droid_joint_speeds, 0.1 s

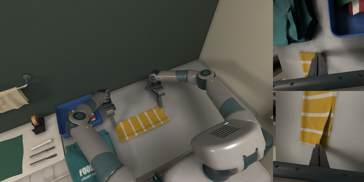R joints 76 23 -100 65 -77 91 -49, 604 -176 33, -45 0 -89, 89 0 -45, 2. L joints 85 22 -119 64 -63 82 -55, 609 202 32, -45 0 -89, 89 0 -45, 2. Torso joints 785. Base. Camera 47 241 1119, 56 -23 -79, -42 -91 -4

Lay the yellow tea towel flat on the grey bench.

[0.00, -0.08, 0.01, -0.19, 0.01, 0.04, -0.11, 1.00, -0.03, -0.06, 0.02, -0.17, 0.01, 0.06, -0.09, 1.00, 0.000, 0.000, 0.000, 0.00]
